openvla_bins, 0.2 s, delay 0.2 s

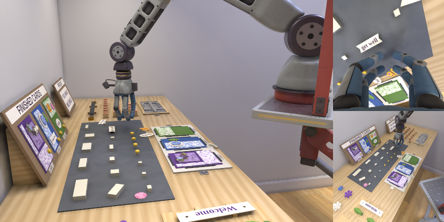R -163 20 1142, 1 97 24, 25 -24 94, 19, tips 18 -18 147, 18 17 147, -18 17 146, -18 -17 146. Base. Camera 351, 0 -97 -24

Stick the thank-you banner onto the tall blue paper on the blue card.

103 125 147 128 191 144 39 128 128 128 128 128 128 128 128 128 128 128 128 128 128 128
